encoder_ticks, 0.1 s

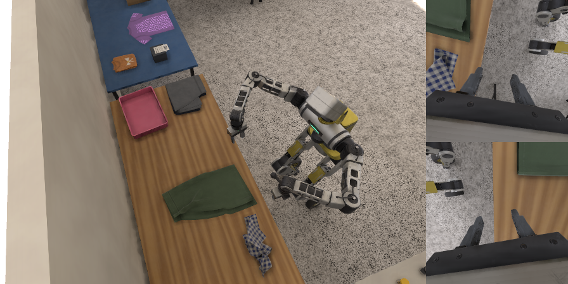R joints 114 48 -109 93 -69 84 -53, 473 -227 919, -1 11 -99, 100 8 0, 57. L joints 100 46 -89 94 -78 94 -47, 467 196 921, -2 -10 -99, -99 12 0, 58. Torso joints 296. Base. Camera 974 552 2393, -21 -48 -85, -88 47 -5
3345,2589,805,3105,1260,3008,1448,57,3183,2566,1038,3123,1159,3116,1512,58,296,0,0,2048

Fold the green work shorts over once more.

3310,2518,799,3024,1279,2964,1452,57,3153,2487,1039,3021,1153,3075,1503,58,295,0,0,2048
